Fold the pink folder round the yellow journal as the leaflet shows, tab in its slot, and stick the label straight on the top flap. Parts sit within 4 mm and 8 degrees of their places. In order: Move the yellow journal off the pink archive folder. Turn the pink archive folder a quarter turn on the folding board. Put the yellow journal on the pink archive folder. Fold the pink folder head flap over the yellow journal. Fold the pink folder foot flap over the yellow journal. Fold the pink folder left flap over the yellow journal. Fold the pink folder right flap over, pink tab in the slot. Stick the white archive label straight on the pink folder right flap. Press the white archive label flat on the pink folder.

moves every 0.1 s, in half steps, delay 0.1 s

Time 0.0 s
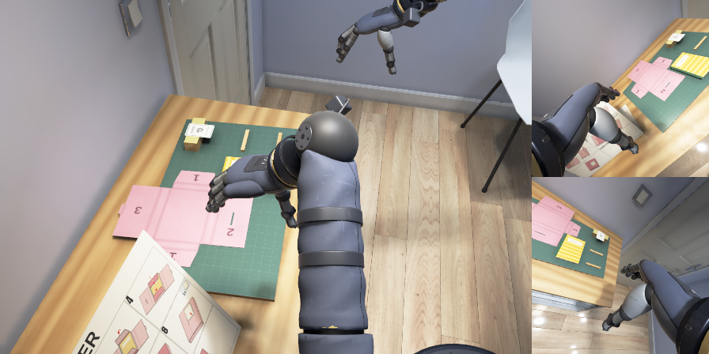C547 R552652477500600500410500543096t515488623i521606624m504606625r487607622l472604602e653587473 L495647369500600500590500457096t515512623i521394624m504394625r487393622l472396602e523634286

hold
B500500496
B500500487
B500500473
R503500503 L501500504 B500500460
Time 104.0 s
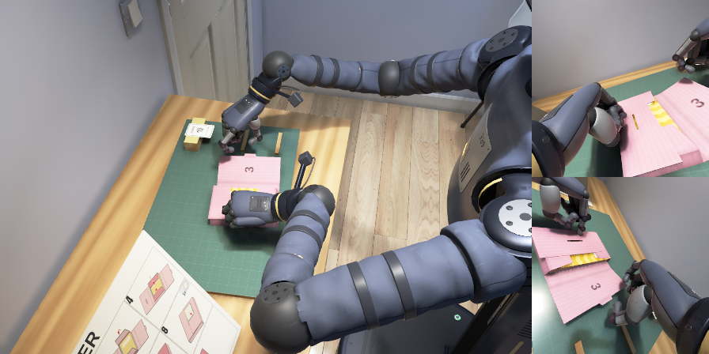C547 R481707466492599493419490443027t516518607i516575607m506543575r490540566l479539560e576683505 L481711419465587535593536504000t521456580i517452624m506456575r490460566l477462560e505654328

R498502502
Li500502499
R498504500 L500514498
R500522500502500498500 L500518498
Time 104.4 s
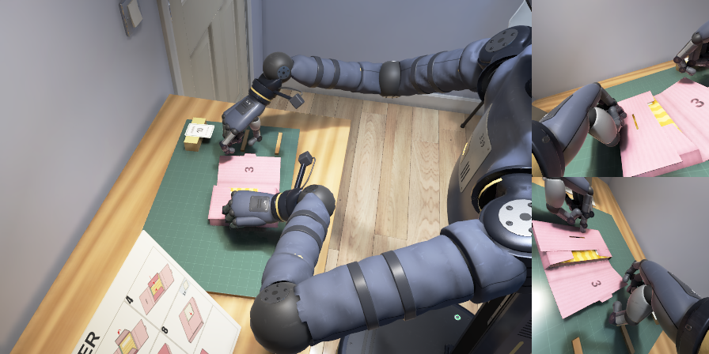C547 R481708466491599494420489441027t516518607i516575607m506543575r490540566l479539560e576683505 L481711419465587535593536504000t521456580i517452625m506456575r490460566l477462560e505654328

R500542502503500495500 L500522500i501503499
R498548502 Li501504499
R498544500500500500500
R496534501498502502500 Li500504498
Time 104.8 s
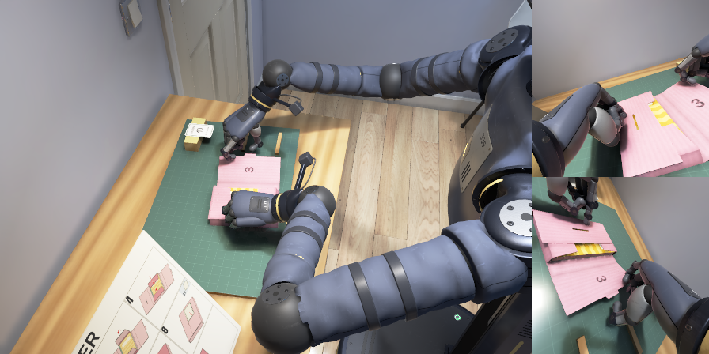C547 R481714466493600495420492441027t516518607i516575607m506543575r490540566l479539560e577685504 L481711419464586536593537504000t521456580i518452625m506456575r490460566l477462560e505654328

R498522500497502505500 Li500502499
R497512496498500502500
R496506493 Li500504499
R496506489 Li500504499
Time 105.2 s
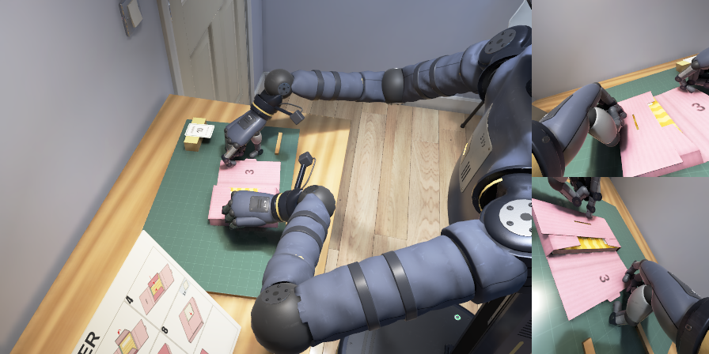C547 R481719466491599494419489442027t516518606i516575607m506543575r490540566l479539560e579687503 L481711419464586536593537504000t521456580i517452624m506456575r490460566l477462560e505654328

R496506489502500498500
Rt501500500 Li500503498
R499506494501500496500 Li500502499
R497504495506500489500 Li500501499
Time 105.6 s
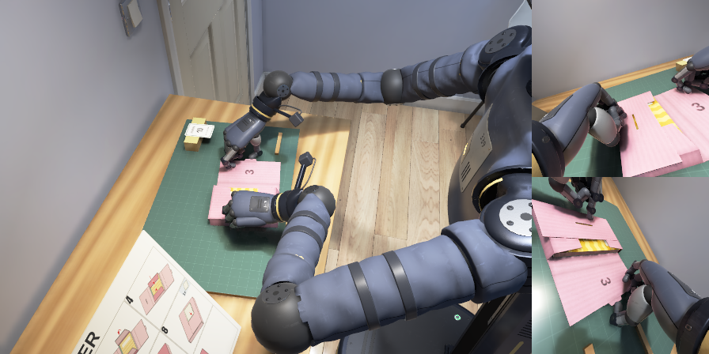C547 R481719464492600495419490441027t515518606i516575607m506543575r490540566l479539560e578687503 L481711419464586536593537504000t521456580i517453624m506456575r490460566l477462560e505654328

R497504495511500484500t503501500 Li500501499
R496502493511500485500
R498500492508500488500t503501500
R498502490504500491500i500501502
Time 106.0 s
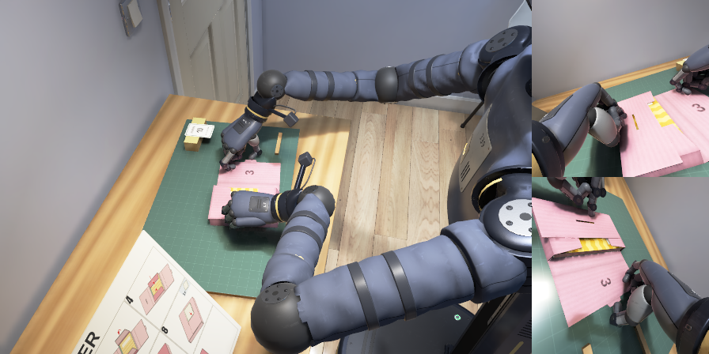C547 R481719464500600501419501441027t515518607i516575606m506543575r490540566l479539560e573685501 L481711419464586536593537504000t521456580i517454624m506456575r490460566l477462560e505654328

R498502488503500493500t504502499
R499504484t504502498i499502502
R500504480500500498500
R499504474496500503500t505503498 Li500500499
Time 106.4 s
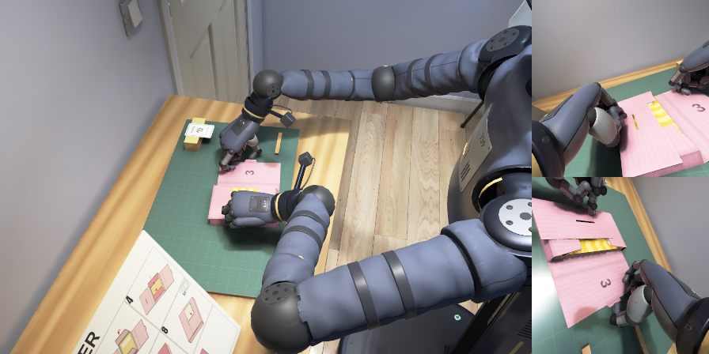C547 R481719463504600504419506441027t514517607i516574607m506543575r490540566l479539560e571684500 L481711419464586535593537504000t521456580i517454624m506456575r490460566l477462560e505654328

R498504478495500507500i500502501
R498506488494500509500
R498508498492500510500t499499500
R498508502
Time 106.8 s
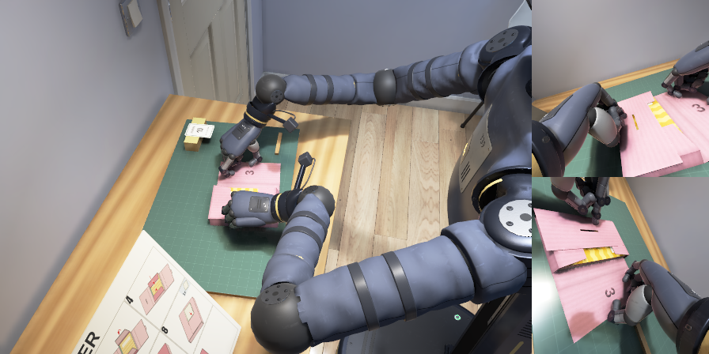C547 R481719459499600500419500441025t519520606i516576608m506543575r490540566l479539560e573686500 L481711419464586536593537504000t521456580i517454624m506456575r490460566l477462560e505654328

R499504504498500502500t497498501 Li500499500
R499490506498500502500 L502516498
R498474511497500505500t498498501 L502512498
R498462519495500505500t498499500i500499499 Li499499500
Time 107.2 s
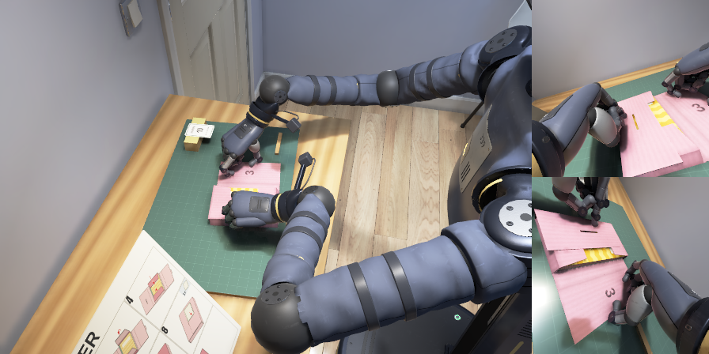C547 R481718459496600498419495441026t517519606i516577609m506543575r490540566l479539560e575687500 L481711419465586536593537504000t521456580i518453624m506456575r490460566l477462560e505654328

R499456525t499500500
R501456524498500502500
R500462522
R499478515
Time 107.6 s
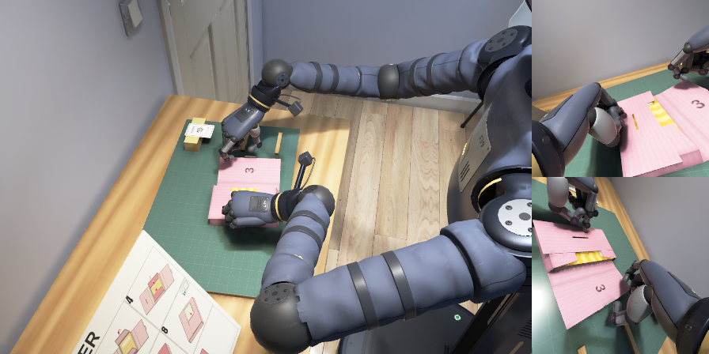C547 R481709463493600495420491441027t516518606i516576608m506543575r490540566l479539560e575684504 L481711419465587536593536504000t521456580i517453624m506456575r490460566l477462560e505654328

Li499498501
hold
hold
Li499500500
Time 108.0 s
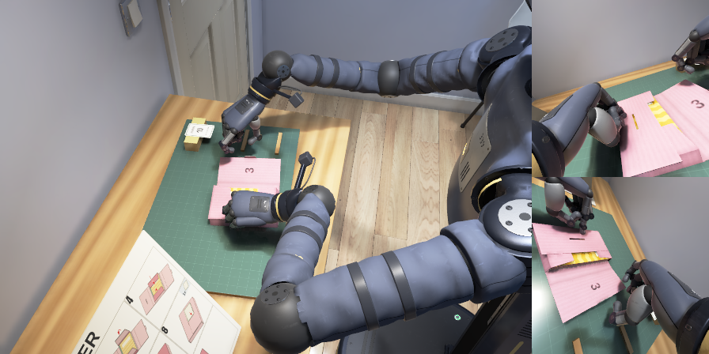C547 R481706465493600495420491441026t516518606i516576608m506543575r490540566l479539560e575683505 L481711419465587536593536504000t521456580i517452625m506456575r490460566l477462560e505654328

L498512498
hold
R498502498 Li500501500
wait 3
Rt504502501i500503502
Rt526515504i500519507m499500515r500499505l500500501
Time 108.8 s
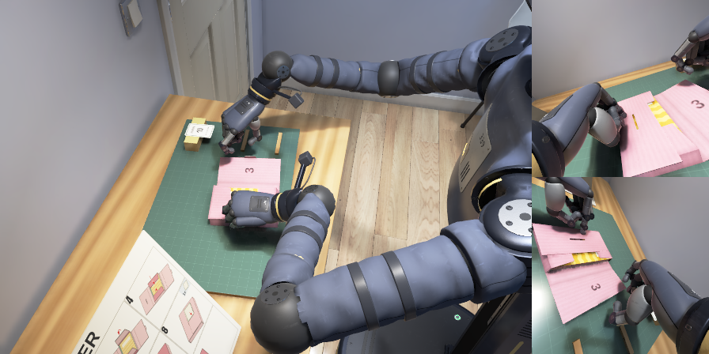C547 R481706465493600495420491441026t516518606i516576608m506543575r490540566l479539560e575683505 L481711419465587536593536504000t521456580i517452625m506456575r490460566l477462560e505654328

Rt545535497i501539506m498529545r498507531l499500514
Rt546553483i507555491m498582543r494547553l492520539
Rt523560469i509542485m499600511r489592532l481562537
Rt496552469i508522487m500572484r493589500l479577511
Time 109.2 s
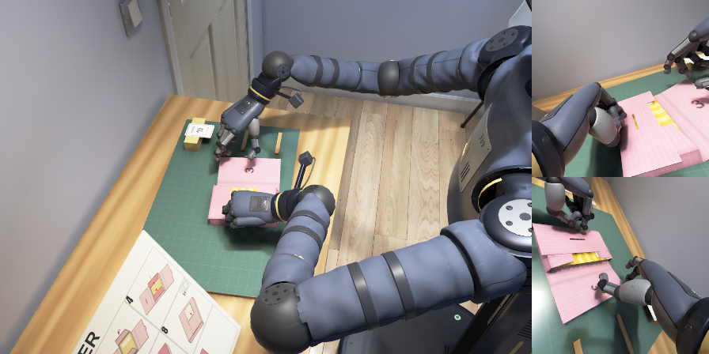C547 R481706465493600495419491441038t569561600i520628609m504599627r485566616l476548591e575683505 L481711419465587536593536504000t521456580i517452625m506456575r490460566l477462560e505654328

Rt485532480i505507494r500551482l488557488
Rt491512492i501499501m500506495r502515489l498518490 Li500501500
Rt496495505i494478518m500479513r502495503l500503497
Rt494479513i490447528m500432515r503455516l502482510
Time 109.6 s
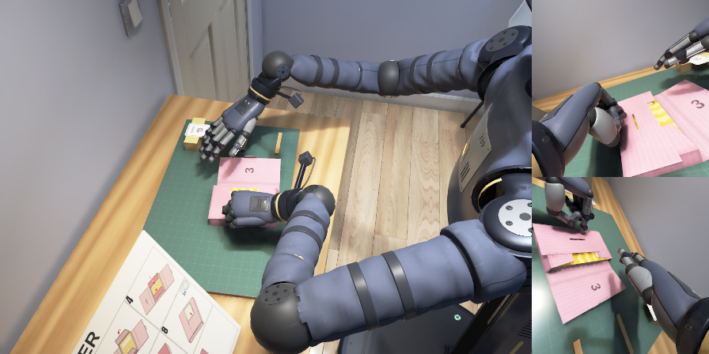C547 R481706465493600495420491441025t560602574i526638602m504646609r482638604l459616592e575683505 L481711419465587536593536504000t521456580i517452625m506456575r490460566l477462560e505654328

Rt483465513i493421520m501405482r506414496l511442506
Rt472457503i498433506m502427454r507417459l517426477
Rt473464494i501463497m502469456r504455450l513449458
Ri501487497r502489468l509484465
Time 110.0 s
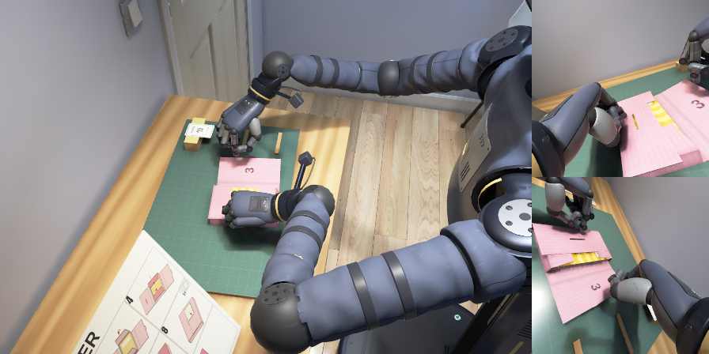C547 R481706465493600495419491441000t536561587i517556627m505546587r489543586l472544585e575683505 L481711419465587536593536504000t521456580i517452624m506456575r490460566l477462560e505654328

Rt490489496i500495499m500499494l503499486
Rt495498498i500497499m500499497r500500496l501500496
R503496483491502498500t497498499i500497499
R513488455476504494500t499499499m500500499 L499512496
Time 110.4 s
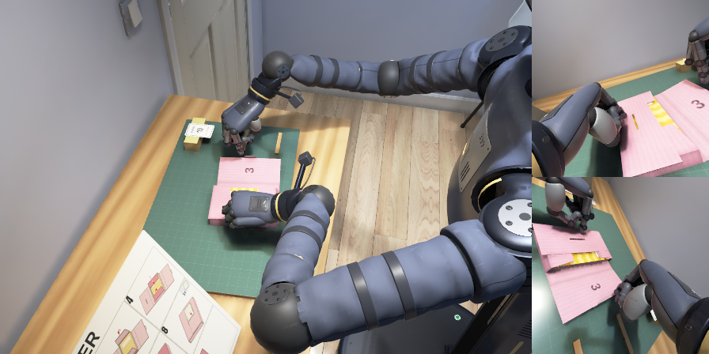C547 R481706465493600494419491442000t522545581i517548625m506543575r490540567l477539560e575683505 L481711419465587536593536504000t521456580i517453624m506456575r490460566l477462560e505654328

R521488431466504494500t499499499 L501512494
R524498424464506493500 L500512492
R523512422464508493500i500501500 L498512490
R519524423464510493500 L498512490i499500500
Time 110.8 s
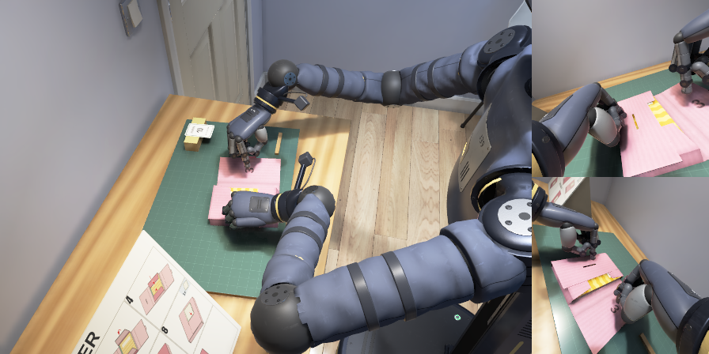C547 R486705449497596471416481448000t521544580i517547624m506543574r490540566l478539560e577688501 L481711418465587536593536504000t521456580i517452625m506456575r490460566l477462560e505654327

R515532440471508496500
R508530470i500502501 L499512494
R504524491i500502501
R505518497
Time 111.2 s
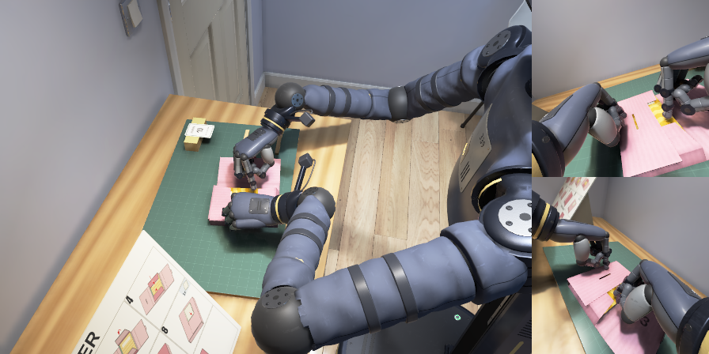C547 R489710438497590456414476456000t521544580i518546624m506543574r490540566l478539560e582696496 L481711417465587536593536504000t521456580i517452625m506456575r490460566l477462560e506654326

R508510498i499501500
R512504500
R515502501
R515502501i500502501
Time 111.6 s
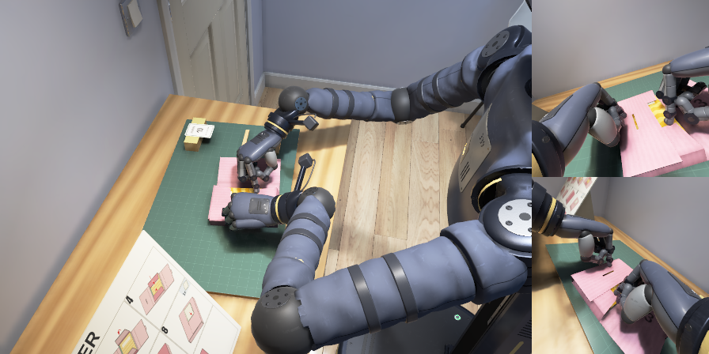C547 R491712438497590456414476456000t521544580i517547624m506543574r490540566l478539560e584697496 L481711417465587536593536504000t521456580i517452625m506456575r490460566l477462560e506654326

R515502501
R512502500
R508502500 Li500501500
hold
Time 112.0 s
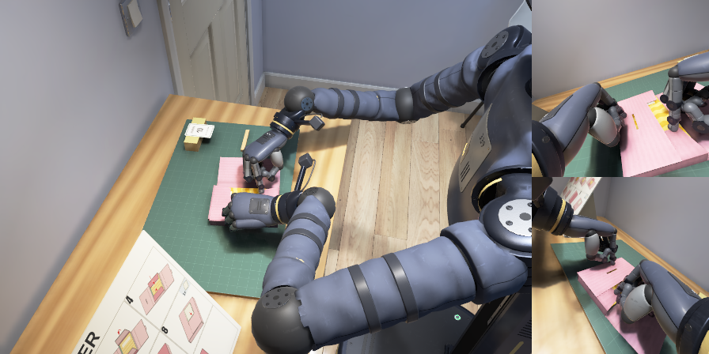C547 R495712438497590456414476456000t521544580i517549625m506543574r490540566l478539560e587698497 L481711417465587536593536504000t521456580i517452625m506456575r490460566l477462560e506654326

Ri500499500
hold
Ri500498499
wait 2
R502502500i500495498
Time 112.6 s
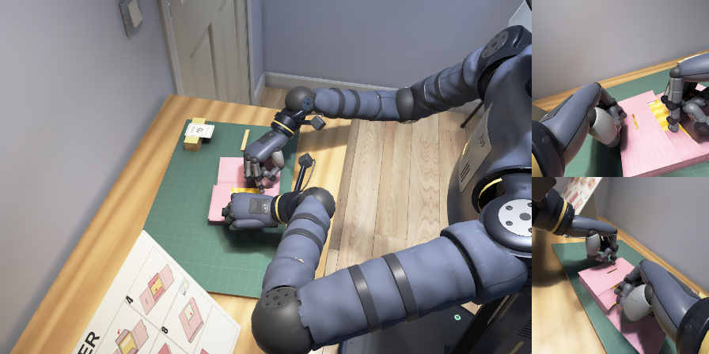C547 R495712438497590456414476456000t521544580i517550625m506543574r490540566l478539560e587698497 L481711417465587536593536504000t521456580i517452625m506456575r490460566l477462560e506654326

R504502499
R504494499
R500486502
R494476509i500497499
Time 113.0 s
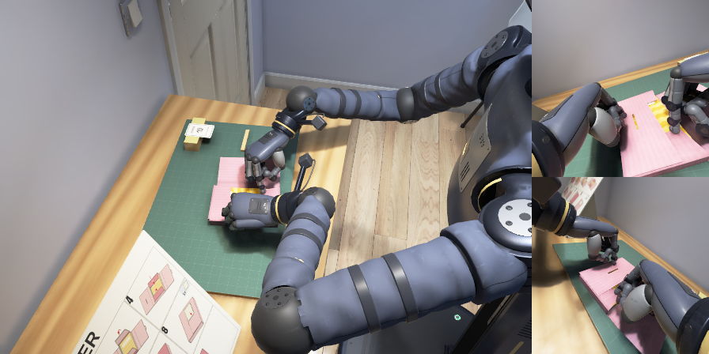C547 R496711437498590456414476456000t521544580i517548624m506543574r490540566l478539560e588698497 L481711417465587536593536504000t521456580i517452625m506456575r490460566l477462560e506654326

R487472519500502500500i500498500
R487476537498512502500i500500501
R486484554499524504500i500502501
R485490560499530506500i500503501
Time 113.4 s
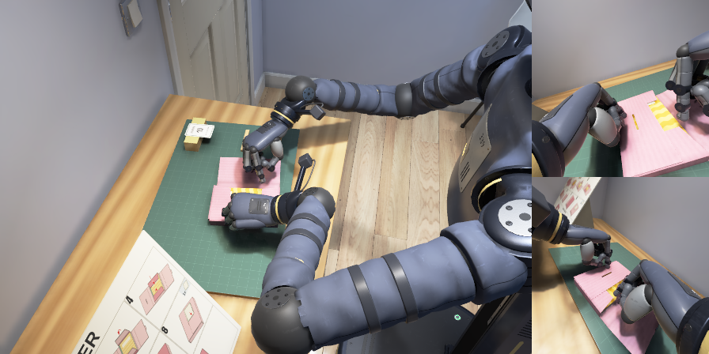C547 R494706442495590456412475459000t521544580i518545624m506543574r490540566l478539560e587696500 L481711417465587536593536504000t521456580i517452625m506456575r490460566l477461560e506654326

R482494561499530506500
R479498557499530506500
R477502558499530506500 Li500502499
R477506558499530506500
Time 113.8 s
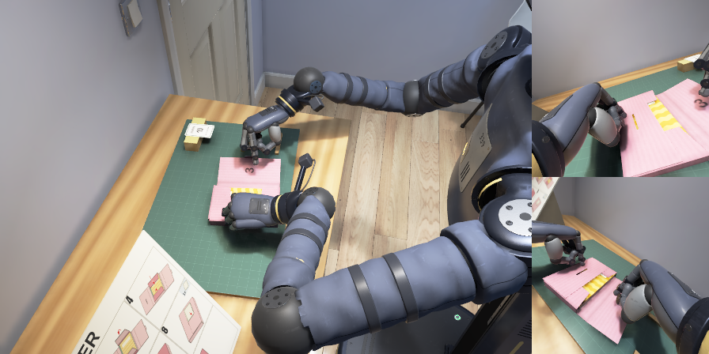C547 R490704455481589458407470480000t521544580i518546624m506543574r490540566l478539560e593696502 L481711417465587536593536504000t521456580i517452625m506456575r490460566l477461560e506654326

R477510558501530506500 Li500503499
R477524547501530506500 Li499500500
R478532535501528506500 Li500501500
R487524519501518504500 Li500502499
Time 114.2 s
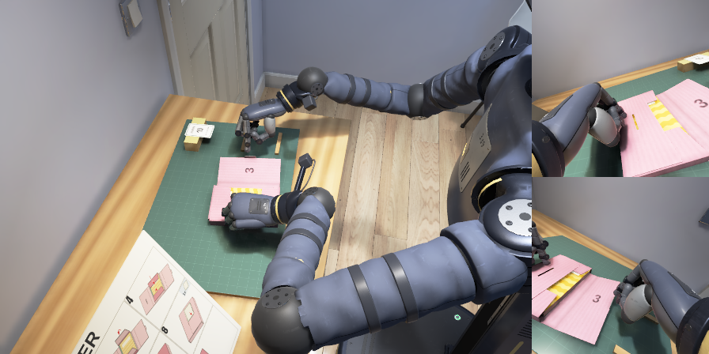C547 R484706467468587463406466501000t521544580i518546624m506543574r490540566l478539560e597699501 L481711417465587535593536504000t521456580i517452625m506456575r490460566l477462560e506654326

hold
hold
Li500501500
hold
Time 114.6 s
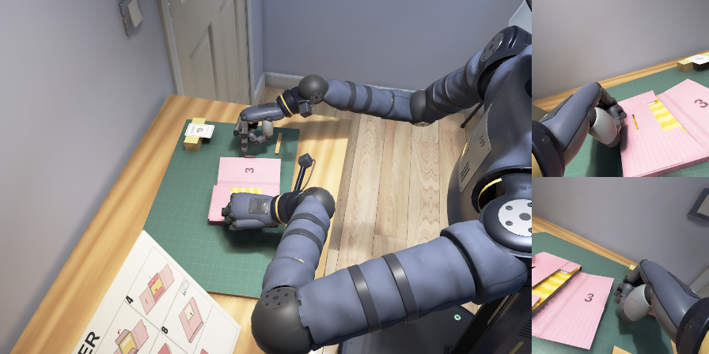C547 R483709470464587466407464509000t521544580i518546624m506543574r490540566l478539560e598701498 L481711417465587536593536504000t521456580i517452624m506456575r490460566l477462560e506654326

Li500502500
R498504500
R498518498
R497532496
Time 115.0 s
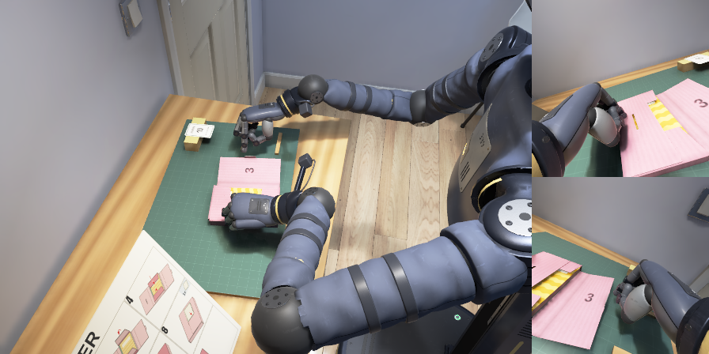C547 R483709470464587466407464509000t521544580i518546624m506543574r490540566l478539560e598701498 L481711417465587536593536504000t521456580i517453624m506456575r490460566l477461560e506654326

R500532498
R499524496
R498514488 Li499500500
R498500480
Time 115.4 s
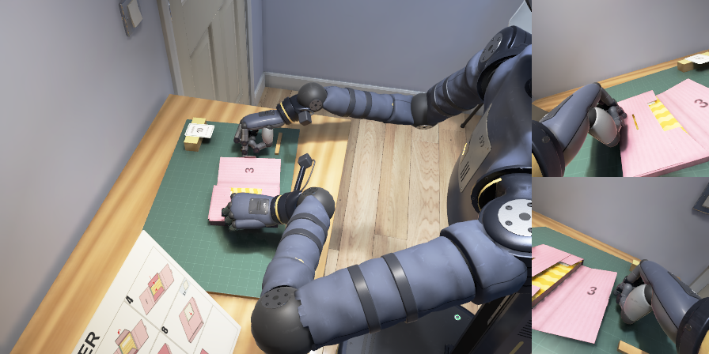C547 R483715469464587466407464509000t521544580i518546624m506543574r490540566l478539560e599702497 L481711417465587535593536504000t521456580i517453624m506456575r490460566l477462560e506654326

R498482478
R496466482 Li500501500
R498458478i499502501
R497458474
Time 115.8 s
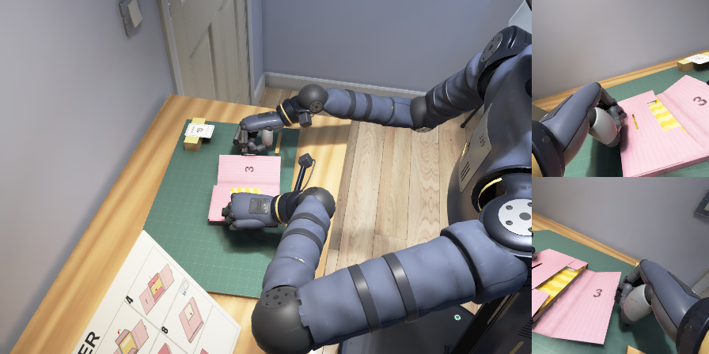C547 R483712465463587466407464509000t521544580i518546624m506543574r490540566l478539560e598703495 L481711417465587535593536504000t521456580i517452625m506456575r490460566l477462560e506654326

R496458470
R495460466
R496466462
R496472458500498498500i500499500
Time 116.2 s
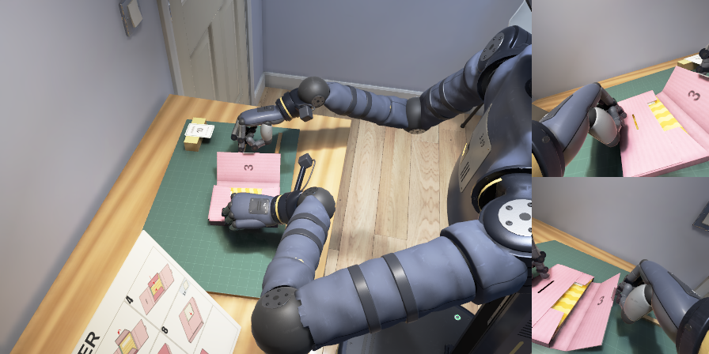C547 R482703459464587467407464509000t521544580i517548625m506543574r490540566l478539560e593703493 L481711417465587536593536504000t521456580i517452625m506456575r490460566l477461560e506654326

R495478456500488498500
R495484454498476500500
R493490456496472501500
R494496458496472499500
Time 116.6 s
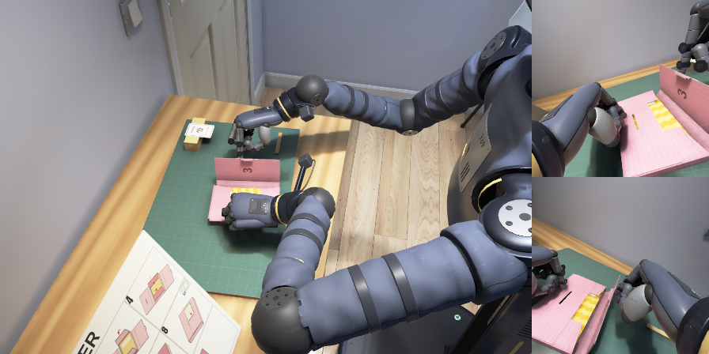C547 R482697449467587463406465500000t521544580i517547624m506543574r490540566l478539560e587702491 L481711417465587536593536504000t521456580i517452625m506456575r490460566l477462560e506654326

R495508464498476498500
R496522468498480498500i499501500
R496526470496482499500i499502501 L500510498
R494524469496480499500
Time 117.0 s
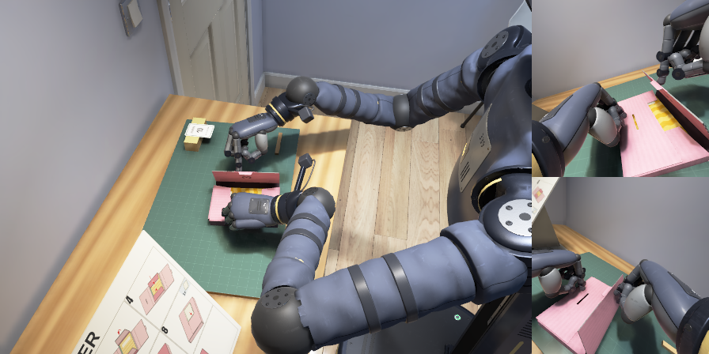C547 R481699440475586456408465484000t521544580i517546624m506543574r490540566l478539560e584699492 L481711417465587536593536504000t521456580i517452625m506456575r490460566l477462560e506654326

R494524471498482500500 L500508498
R495528475498484500500 L500506498
R498528480i499500500
R500524488i500499500
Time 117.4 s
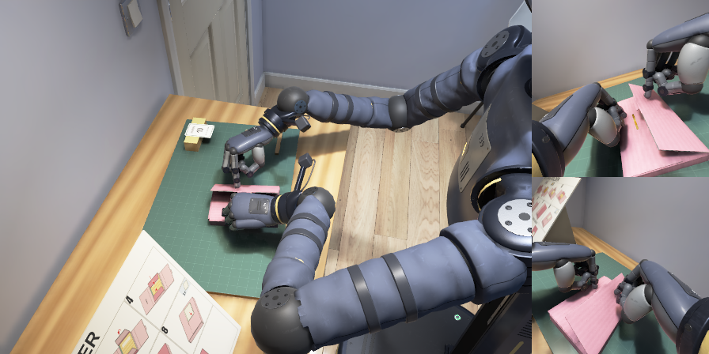C547 R481704434482585451411465472000t521544580i517548625m506543574r490540566l478539560e581699490 L481711417465587535593536504000t521456580i517452625m506456575r490460566l477462560e506654326

R501520494
R498514498i500499500
R498508500 Li500502499
hold
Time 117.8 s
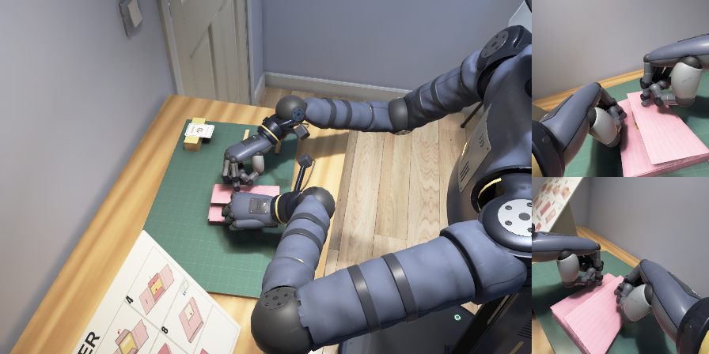C547 R481708432482585451411465472000t521544580i517548625m506543574r490540566l478539560e582700489 L481711417465587535593536504000t521456580i517452625m506456575r490460566l477462560e506654326

R500502500 L500506500i500503499
Li500501500
Li500501499
Li500502499
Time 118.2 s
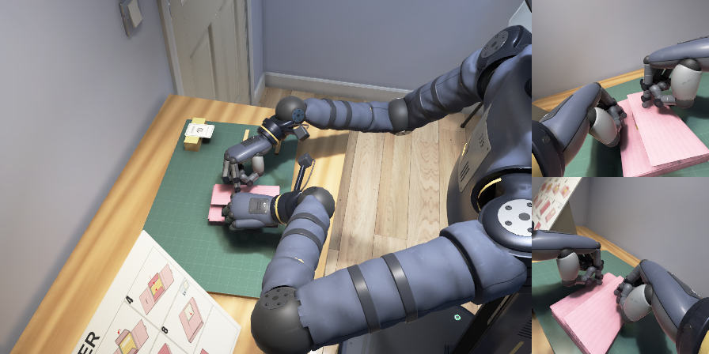C547 R481708432482585451411465472000t521544580i517547624m506543574r490540566l478539560e582700489 L481711417465587535593536504000t521456580i517452625m506456575r490460566l477462560e506654326

Li500503499
Ri499501500 Li500499500
Li500502499
Ri499502501
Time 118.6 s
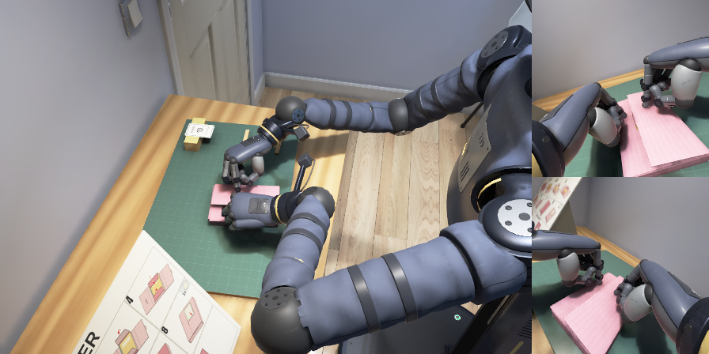C547 R481709432482585451411465472000t521544580i517547624m506543574r490540566l478539560e582700489 L481711417465587535593536504000t521456580i517452625m506456575r490460566l477462560e506654326

Li500500499
R502500502i499503501
hold
R500500500
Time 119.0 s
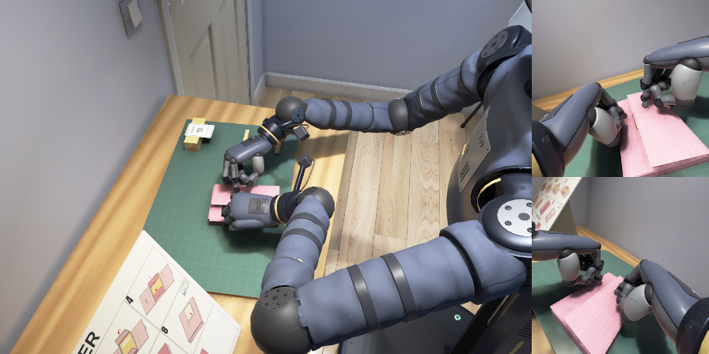C547 R481708432482585451411465472000t521544580i517549625m506543574r490540566l478539560e582700489 L481711417465587535593536504000t521456580i517453624m506456575r490460566l477462560e506654326

hold
hold
R500504500
R500508500i500499500
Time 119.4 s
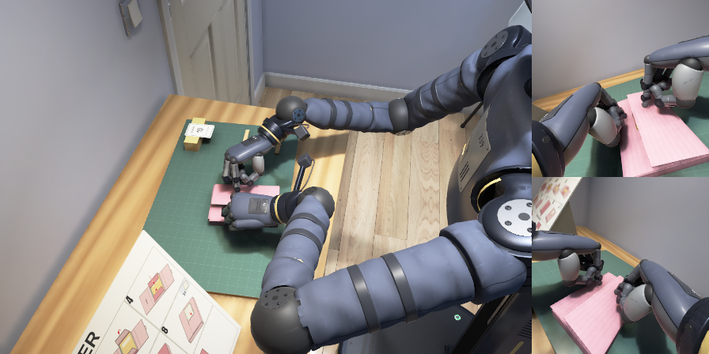C547 R481708432482585451411465472000t521544580i517549625m506543574r490540566l478539560e582700489 L481711417465587535593536504000t521456580i517453624m506456575r490460566l477462560e506654326

R500510500 Li500499500
R500510500
hold
R500506500 L500504502
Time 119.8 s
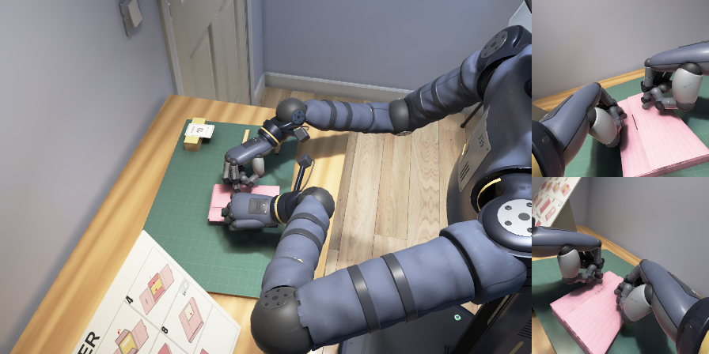C547 R481710432482585451411465472000t521544580i517549625m506543574r490540566l478539560e583701489 L481711417465587535593536504000t521456580i518453624m506456575r490460566l477462560e506654326

Ri500498500
R500508500 L501504504i499498501
R498510500
R500510500502498498500
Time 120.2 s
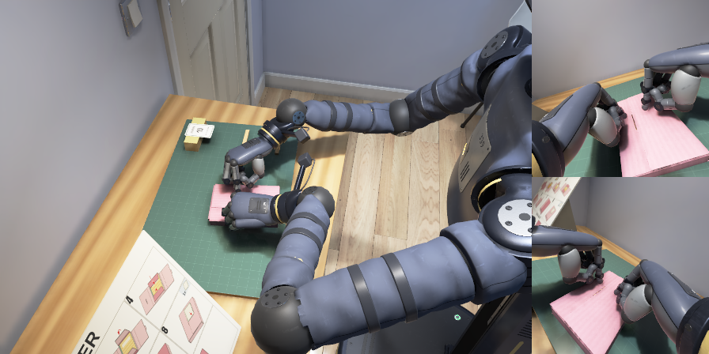C547 R481710432482585451411464472000t521544580i517548625m506543574r490540566l478539560e583701489 L481711418465587535593536504000t521456580i517453624m506456575r490460566l477462560e505654326

R500510500
R500508502
R500498502
R501488504
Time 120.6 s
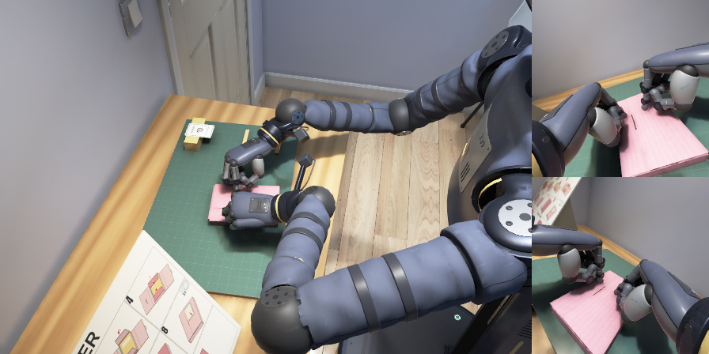C547 R481710432483585451411465471000t521544580i517548625m506543574r490540566l478539560e583700489 L481711418465587535593536504000t521456580i517452624m506456575r490460566l477462560e505654326

R500476508500502500500
R498472511
R500482508500502500500i500502501
hold
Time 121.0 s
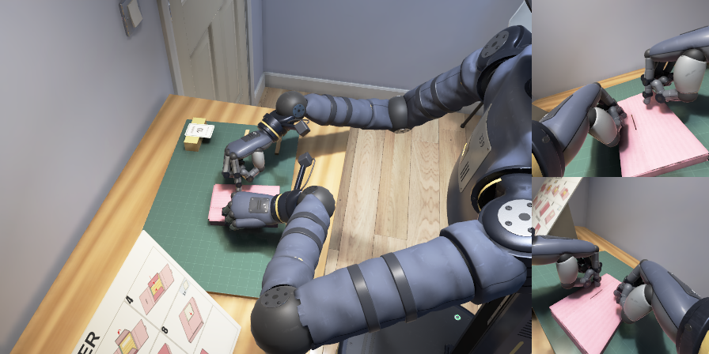C547 R481706434482585451411465472000t521544580i517546624m506543574r490540566l478539560e582699490 L481711418465587535593536504000t521456580i517452624m506456575r490460566l477462560e505654326

R500500500
hold
R498500500
hold
R500500502500502500500 L500502500
R506492511503512505500 L499490494500502498500
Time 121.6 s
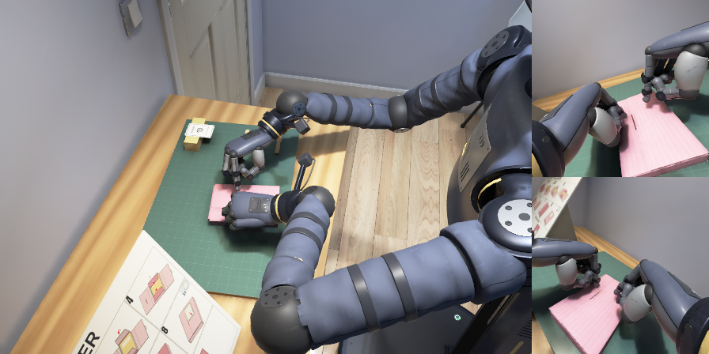C547 R481705434482586451410466472000t521544580i517548625m506543574r490540566l478539560e582699490 L481711418465587535593536504000t521456580i517452624m506456575r490460566l477462560e505654326

R510482520506524511500 L498478490502504498500
R515478526509528513500 L496472493507508493500
R516480527509528513500 L493474497512514487500e506472460
R516486527508530511500 L490476502515518485500e508468458
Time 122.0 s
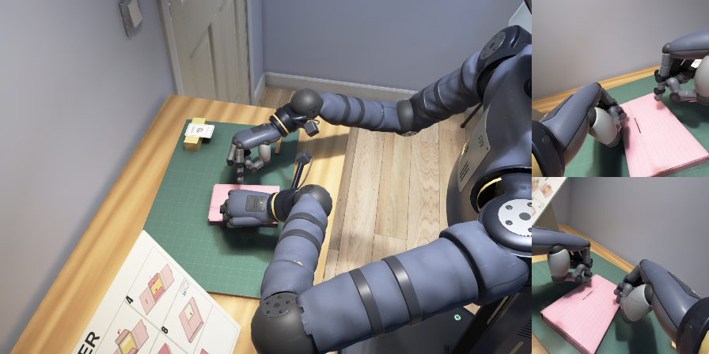C547 R483702439468586460410460486000t521544580i517548625m506543574r490540566l478539560e587702490 L480706417471587539595531500000t521456580i517452625m506456575r490460566l477462560e506652322

R514488528510530510500 L489480504515518483500
R514488530510528510500 L485482505513518481500
R514486530510528510500 L485482505513520481500
R514488528512528510500 L485486507515520483500
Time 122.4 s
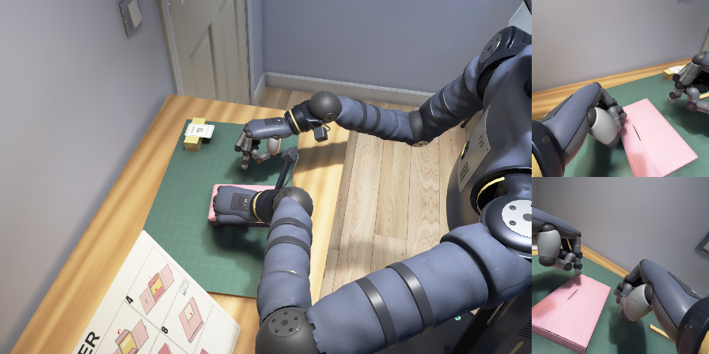C547 R486699446454585474412453503000t521544580i517548625m506543574r490540566l478539560e594707485 L478702418489585551598519490000t521456580i517452625m506456575r490460566l477462560e508646314

R513488526512526510500 L485492507513518485500
R509494516507516505500 L489496504508512490500
hold
hold
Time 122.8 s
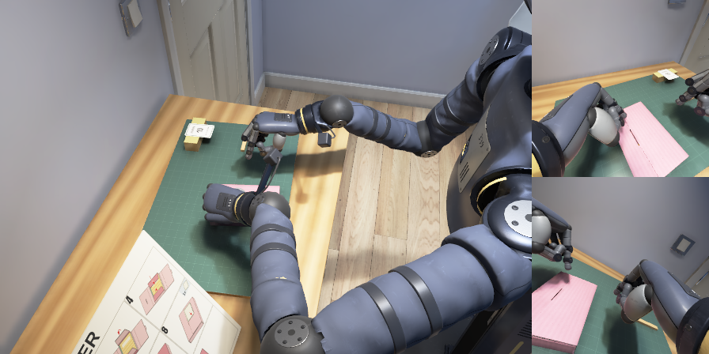C547 R488697451446583487416448513000t521544580i517548625m506543574r490540566l478539560e599711479 L476700420503581558597511480000t521456580i517452625m506456575r490460566l477462560e509643310

hold
hold
Rt500501508i499508502
Rt498493527i497527504
Rt496470542i498539503l501500500
